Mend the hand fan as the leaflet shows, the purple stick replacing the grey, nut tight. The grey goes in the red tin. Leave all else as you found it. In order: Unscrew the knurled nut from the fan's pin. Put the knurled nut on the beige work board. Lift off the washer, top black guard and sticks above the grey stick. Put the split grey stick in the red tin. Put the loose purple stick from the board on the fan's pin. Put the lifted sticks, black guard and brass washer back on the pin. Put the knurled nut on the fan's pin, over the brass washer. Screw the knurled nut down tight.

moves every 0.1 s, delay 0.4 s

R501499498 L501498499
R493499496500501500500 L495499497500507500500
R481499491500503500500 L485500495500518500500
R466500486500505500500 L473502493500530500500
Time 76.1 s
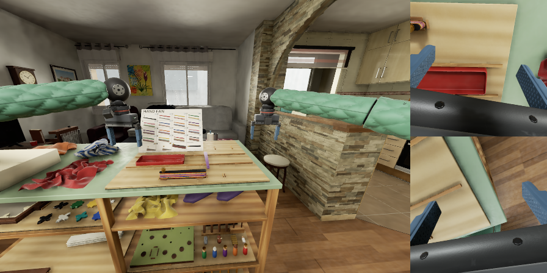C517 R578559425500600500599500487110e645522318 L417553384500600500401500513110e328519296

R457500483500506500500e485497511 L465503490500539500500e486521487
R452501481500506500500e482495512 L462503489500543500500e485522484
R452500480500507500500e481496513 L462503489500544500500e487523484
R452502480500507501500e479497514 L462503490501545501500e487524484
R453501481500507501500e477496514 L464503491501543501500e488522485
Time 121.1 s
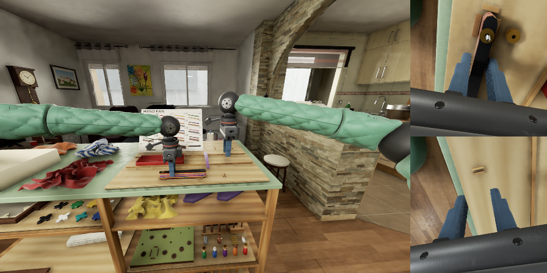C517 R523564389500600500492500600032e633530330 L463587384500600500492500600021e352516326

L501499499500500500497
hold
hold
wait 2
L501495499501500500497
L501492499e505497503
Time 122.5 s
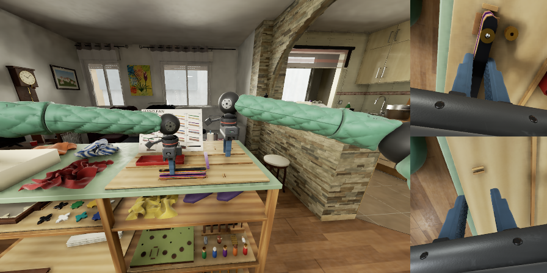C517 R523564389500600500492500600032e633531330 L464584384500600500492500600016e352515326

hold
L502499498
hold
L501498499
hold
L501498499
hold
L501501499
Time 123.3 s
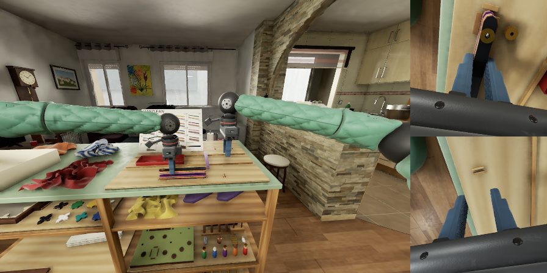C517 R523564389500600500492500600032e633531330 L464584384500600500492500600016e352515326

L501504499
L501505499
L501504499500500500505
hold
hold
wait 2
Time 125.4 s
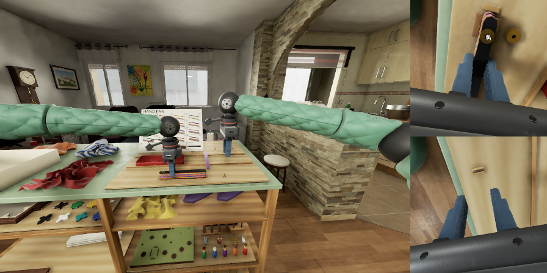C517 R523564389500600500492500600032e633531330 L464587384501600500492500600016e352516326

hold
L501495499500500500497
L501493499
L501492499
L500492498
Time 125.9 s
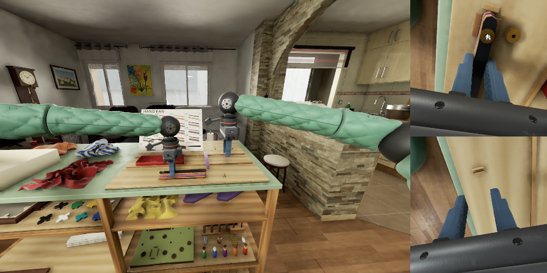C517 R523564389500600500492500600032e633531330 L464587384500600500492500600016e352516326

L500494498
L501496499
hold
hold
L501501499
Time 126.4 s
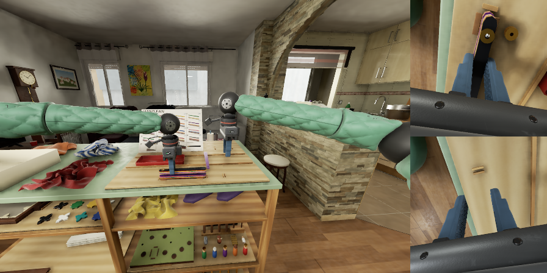C517 R523564389500600500492500600032e633530330 L463584384500600500492500600016e352516326

L501504499e504501504
L501505499
L501504498500500500505
hold
hold
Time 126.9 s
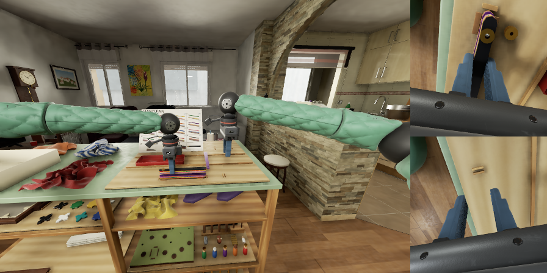C517 R523564389500600500492500600032e633530330 L464585385500600500492500600016e352516326

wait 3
L501499499501500500497
hold
hold
L500498499500500500497
hold
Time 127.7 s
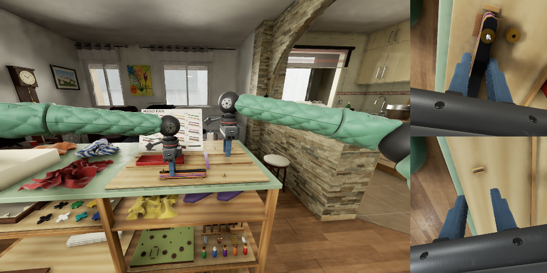C517 R523564389500600500492500600032e633530330 L464586384500600500492500600021e352516326

L501498499500500500497
hold
hold
hold
hold
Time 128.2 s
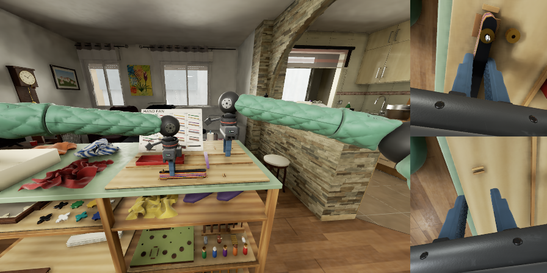C517 R523564389500600500492500600032e633530330 L464586384500600500492500600016e352516326

L501495499
L501492499
L501491499
L501492499
hold
L501497499
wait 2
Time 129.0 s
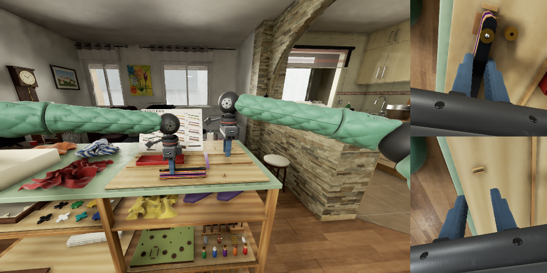C517 R523564389500600500492500600032e633530330 L464584385500600500492500600016e352515326

L500501498
L500504498
L501505499
L501505499500500500505
hold
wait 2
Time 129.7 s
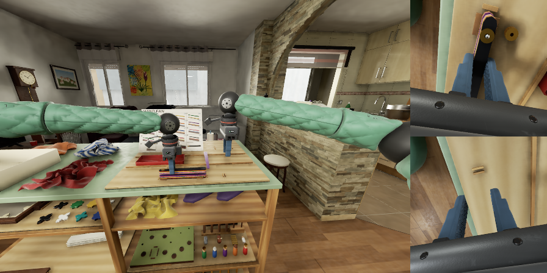C517 R523564389500600500492500600032e633530330 L463585384500600500492500600016e352516326

hold
hold
L501498499
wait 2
L501498499500500501497
hold
L501498499500500500500
L501498499500500500497
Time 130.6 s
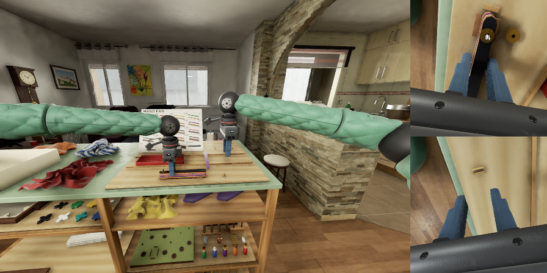C517 R523564389500600500492500600032e633530330 L464586384500600500492500600021e352516326

hold
L501499498500500500497
hold
hold
hold
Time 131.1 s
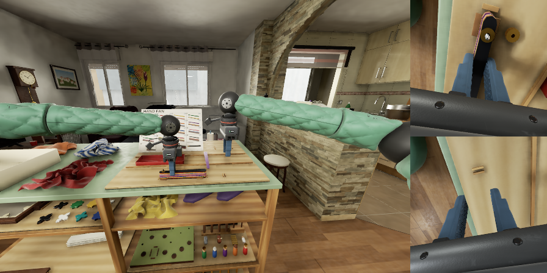C517 R523564389500600500492500600032e633530330 L464586385500600500492500600016e352516326

hold
L501496499
L501493499e504497503
L501491499
L501491499
L500494499
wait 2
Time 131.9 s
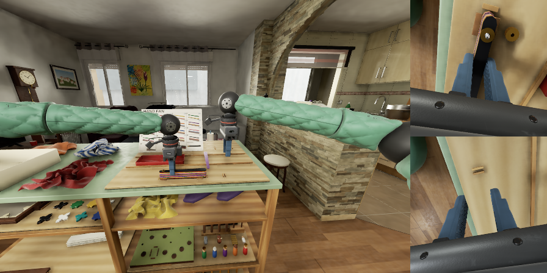C517 R523564389500600500492500600032e633530330 L464584384500600500492500600016e352515326

hold
L501498499500500500495
hold
L501492499
L501486498
L501482498
L500482499
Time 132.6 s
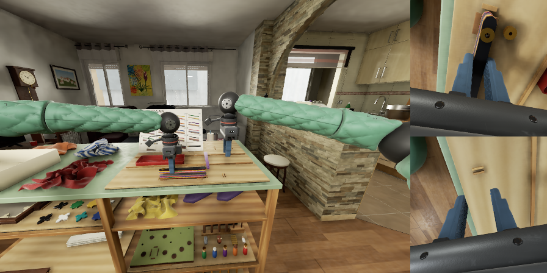C517 R523564389500600500492500600032e633530330 L463583385500600500492500600016e352515326

L493480499e499496497
L484480499e493498491
L471486499e484506486
L462495499e478514484
L458497499e475517482
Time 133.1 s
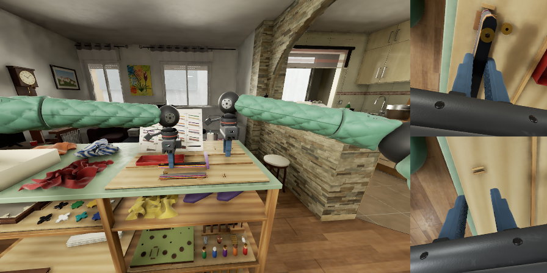C517 R523564389500600500492500600032e633530330 L463576384500600500492500600016e352513325

L459498499e477517482
L458498499e478517481
L459498498e479517481
L459497498e480517481
R499499499 L459497499e482517482
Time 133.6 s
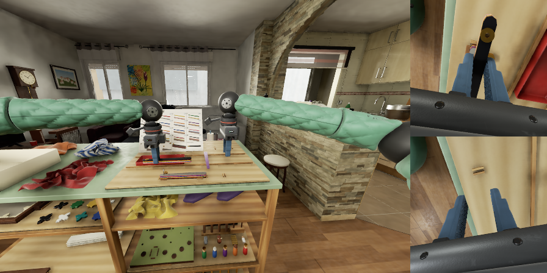C517 R523564389500600500492500600032e633530330 L445572385500600500492500600016e342516315

R488500498 L458498499e484517482
R475501497 L458498499e484518482
R462501496 L458497500e486517483
R454501496 L459497500e488515484
R450502495 L459498499e488517484
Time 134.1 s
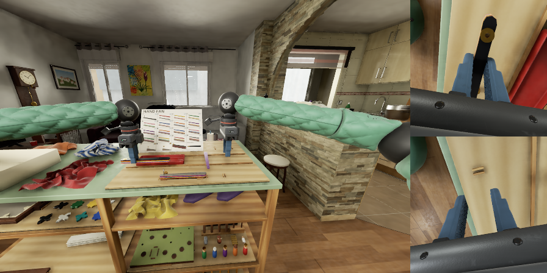C517 R523564389500600500492500600032e633531330 L421571384500600500492500600016e328526301

R449502495500501500500 L458497499e489516484
R451502495 L459497498e491515486
R451502495 L459497498e491515485
R451504495 L459497499e492514486
R451507495500500500497 L460497499
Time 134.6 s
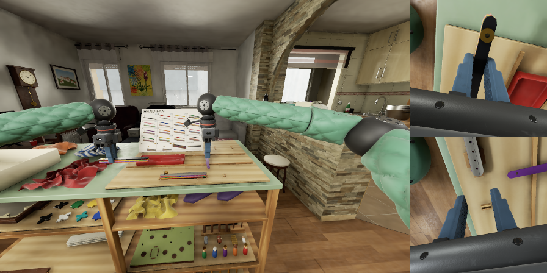C517 R499566387500600500492500600032e617528339 L398571385500600500492500600016e320537289

R455514495500500500497 L468498499
R461520496 L478498499
R472519497e470511509 L489497499
R484514497e479508506
R494507498e488508504
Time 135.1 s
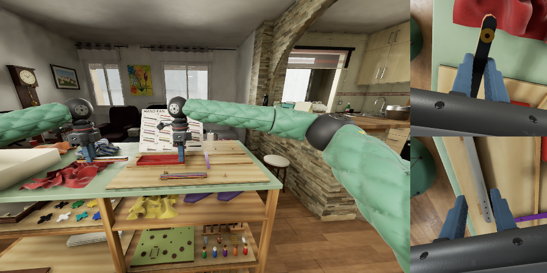C517 R472569385501600499493501600029e594527347 L375571385500600500492500600016e315546279

Re492507503
hold
hold
R509502499
R518506500
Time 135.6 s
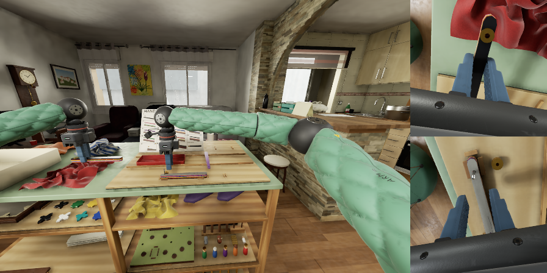C517 R461578384501600500493500600029e583531350 L371570384500600500492500600016e314548277

R524509501500499500500
R525509501501499500497e516509499
R522509501e516507498
R518510500500500500495e512508499
R510510499
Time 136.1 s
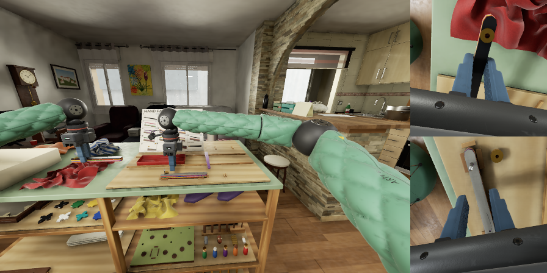C517 R467581385501600500492500600029e589534350 L371571384500600500492500600016e314548277

R503508499
hold
R501500499
hold
hold
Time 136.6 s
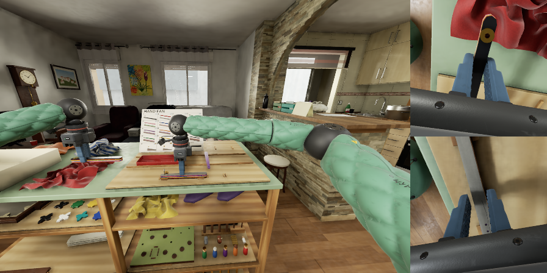C517 R474586386500600500492500600023e595535349 L371571384500600500492500600016e313548277

hold
hold
R500498499
hold
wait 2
R501498499500500500497
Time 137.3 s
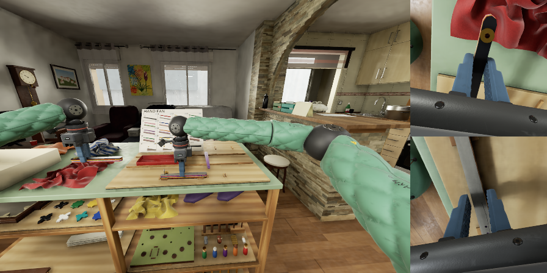C517 R474587386501600500492500600023e595536349 L371571384500600500492500600016e314548277

R501498499500500500496
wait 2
R501499498500500500497
hold
R501498499500500501497
hold
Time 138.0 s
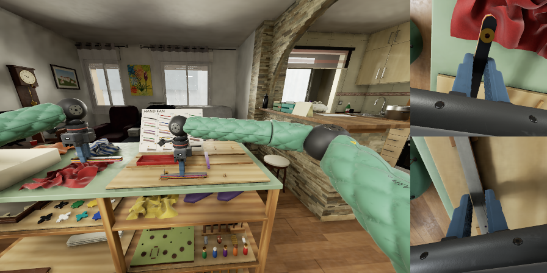C517 R474587386501600500492500600019e595536349 L371571384500600500492500600016e314548277

hold
hold
R501496499
R501493499
R501493499
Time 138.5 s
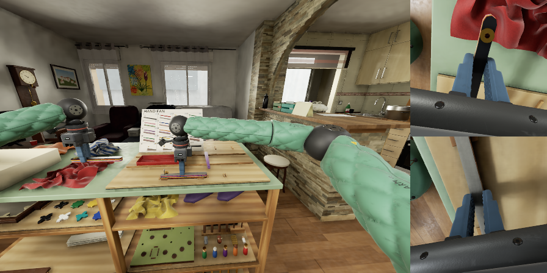C517 R474587386500600500492500600013e596536349 L371571384500600500492500600016e313548277

hold
hold
hold
R500499498500500500515
hold
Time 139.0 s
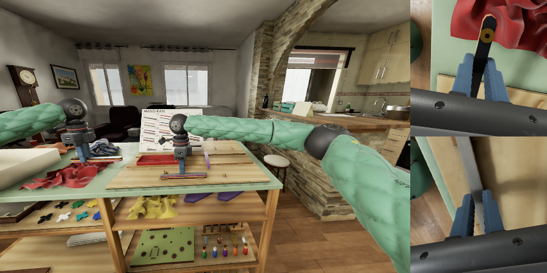C517 R474585386500600500492500600013e596536349 L371571384500600500492500600016e314548277

hold
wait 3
R501503499
R502507499501500500497
R501505499
hold
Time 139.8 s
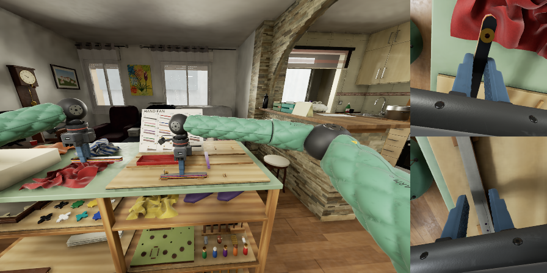C517 R474585385500600500492500600028e595536349 L371571384500600500492500600016e314548277

hold
hold
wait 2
R501498499500500500497
R501498499500500500496
hold
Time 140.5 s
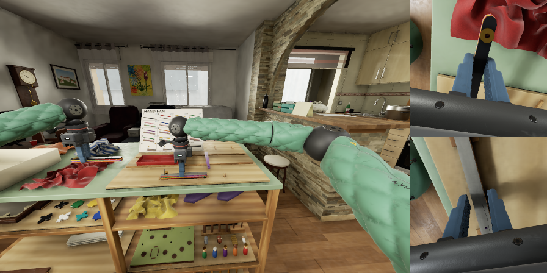C517 R474587386500600500492500600025e596537349 L371571384500600500492500600016e314548277

R501499498500500500497
hold
R501499499500500500497
hold
hold
R501498499500500500496
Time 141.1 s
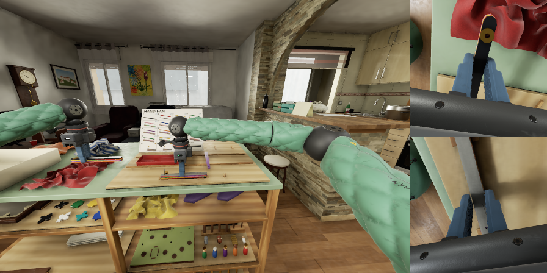C517 R474587385500600500492500600018e596537349 L371571384500600500492500600016e314548277

R501498499500500500509
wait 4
R501495499500500500508
R501491499
R501490499
R501492498
R500494498
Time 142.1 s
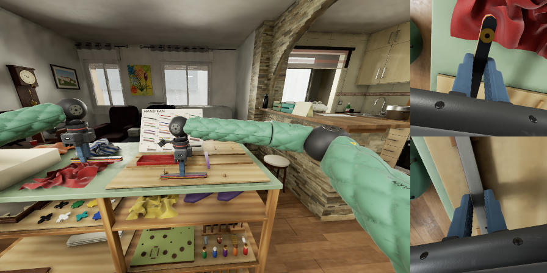C517 R474587386501600500492500600018e595537349 L371571384500600500492500600016e314548277

hold
hold
R501499499
hold
hold
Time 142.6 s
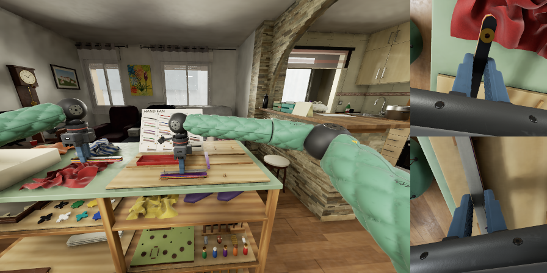C517 R474584385501600500492500600017e595535349 L371571384500600500492500600016e314548277

R501492499
R501485499e495494500
R501479498
R499477501
R488482512
R476490525
R469496532e454502509
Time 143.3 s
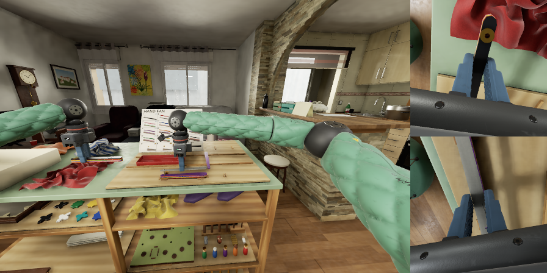C517 R474579385501600500492500600017e595532348 L371571384500600500492500600016e314548277

R468498534e452503508
R468498535e450506507
R468499535e445507506
R467499535e442508504
R466500535e440509501
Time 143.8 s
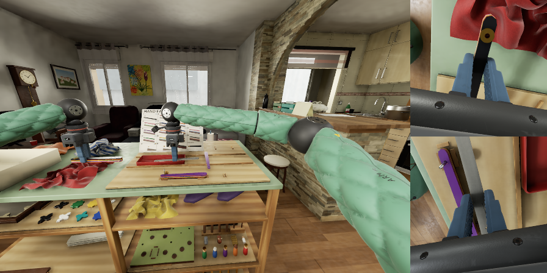C517 R463574397501600499492501600017e583531350 L371571385500600500492500600016e314548277

R469505533e440512500
R472510530e443514497
R484514518e461516499
R496514506e483515500
R501509501
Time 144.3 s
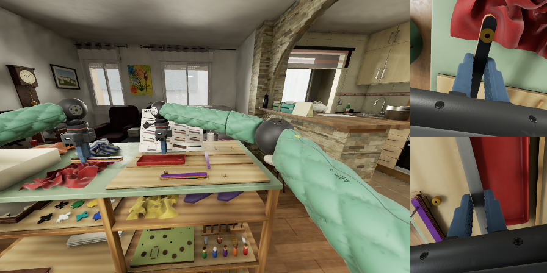C517 R445575417501600499492501600017e556532352 L371571384500600500492500600016e314548277

hold
hold
hold
hold
R503505498 L501498499
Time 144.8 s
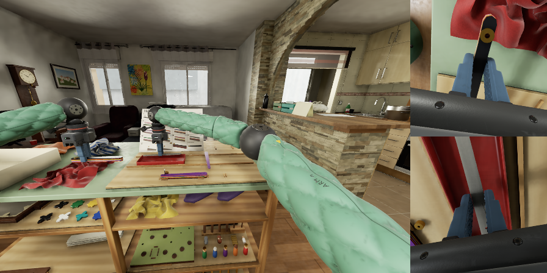C517 R439581424500600500492500600017e544536352 L371570384500600500492500600016e314548277

R505512497
R504516497
R501516498
R500512498
R501508498500500500513
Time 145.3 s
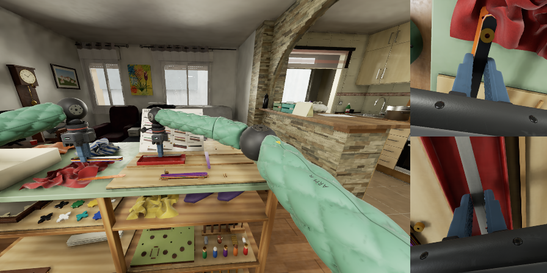C517 R439583423501600500492500600017e544537352 L371571384500600500492500600016e314548277

hold
hold
R501498499
hold
hold
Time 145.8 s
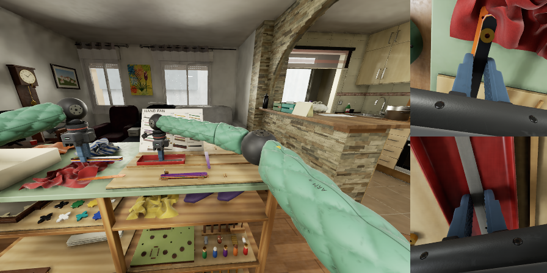C517 R440591423501600500492500600017e546542353 L371571384500600500492500600016e314548277

hold
R501486499
R502472499e489489495
R507461497501496501500e492483497
R516457496500489500503e501484496
R531467494500479500500e518491500
R543483493500471500500e535500502
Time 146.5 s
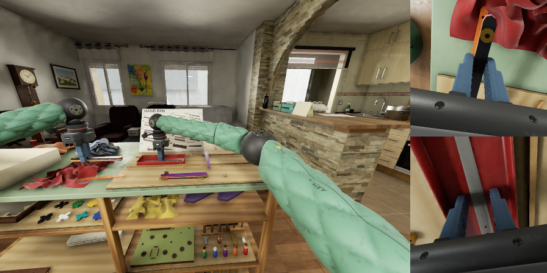C517 R440589423501600500492500600030e546541353 L371571384500600500492500600016e314548277

R551492493500467500500e542506503
R551494492499465500500e542507501
R550495491499465500500e541507499
R551495491500465500504e542508498
R550495491500466500500e539509497
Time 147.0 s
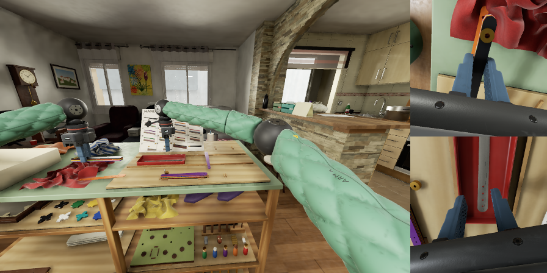C517 R452572421500600501463500593033e559532352 L371571384500600500492500600016e314548277

R550494491499466500500e538509495
R552495491499464500500e538510494
R550499492500465500503e537512493
R543511493500471500500e532517494
R532524494500478499500e523522497
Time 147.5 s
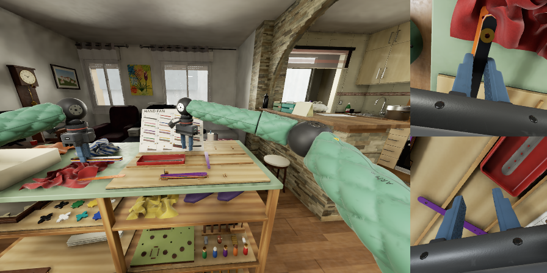C517 R479570417500600501414499551037e586534351 L371571384500600500492500600016e314548277

R518526496500487499500e511519500
R506520498
R501509499
hold
hold
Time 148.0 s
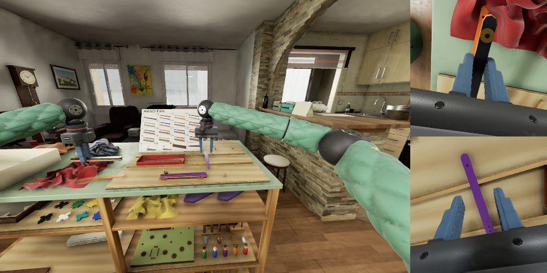C517 R503576414500600500400500493040e609542346 L370570384500600500492500600016e313548277

hold
hold
R500506505500500500492
R499513512500500500486
R499517513500501500500
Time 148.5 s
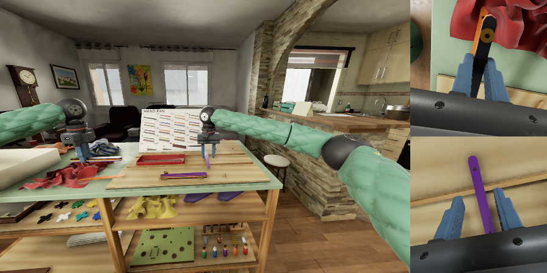C517 R504580414500600500400500492040e610544346 L371571384500600500492500600016e313548277

R500516510
R501513505
R501509500
R500503498
hold
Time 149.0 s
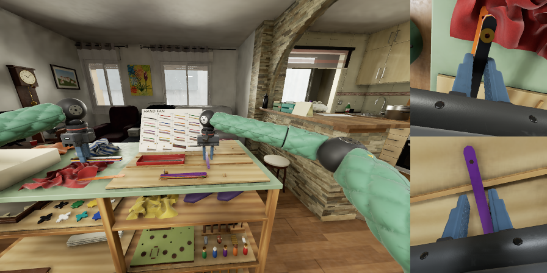C517 R503585418501600500400501492026e607547347 L370571384500600500492500600016e313548277

hold
hold
R501499499500500501493
hold
R501498499500500500500
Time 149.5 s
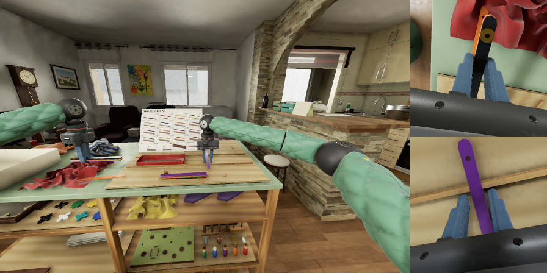C517 R503590419501600500400501493026e607549348 L370571384500600500492500600016e313548277

hold
hold
hold
R501499499500500500493
hold
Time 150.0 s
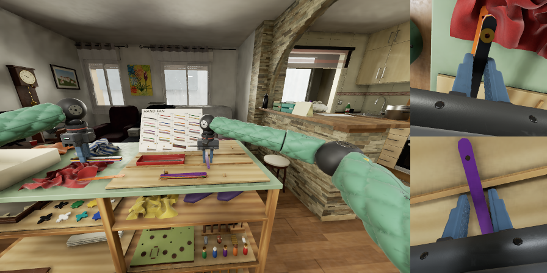C517 R503590419500600500400500493023e607549348 L371571384500600500492500600016e313548277

R501499499500500500494
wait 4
R501493498e493496502
R501485498
R499470497500502500500
R495462494500506500500
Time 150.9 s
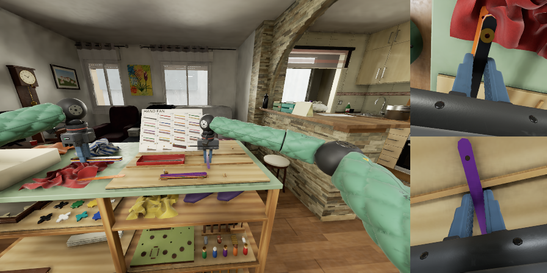C517 R503590420500600500400500493016e607549348 L371571384500600500492500600016e313548277

R485468483500519500500e486484502
R474482471500532500500e484487503
R468492465500539500500e483492504
R466498464500542500500e480494505
R467499465500542500500e479494505
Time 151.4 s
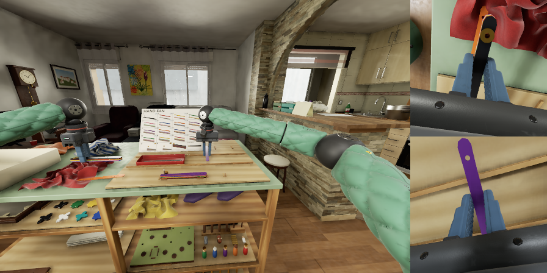C517 R501578418500600500400500500016e605543347 L370570384500600500492500600016e313548276

R466498463500542501500e479491504
R466498463500541501500
R467499464500541500500
R469500467500539500500e475492504
R474503472500533501500e478493503
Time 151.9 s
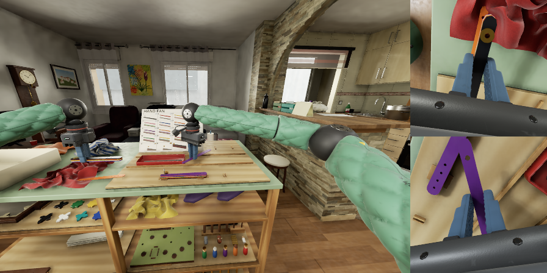C517 R482575397500600500433500574016e598534348 L371571384500600500492500600016e313548277

R484507481499521501500
R494509492499509501500
R501506498
R502501499
hold
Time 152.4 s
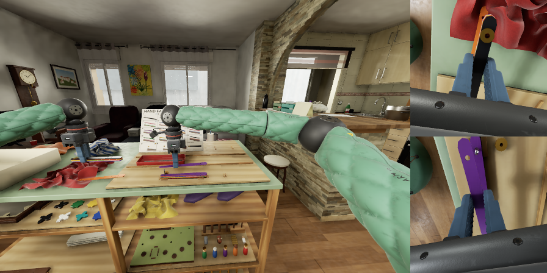C517 R467577382500600500487500599016e590529349 L371571384500600500492500600016e314548277

hold
R502499502
R503500506
R504501507
R504501506 L501498499
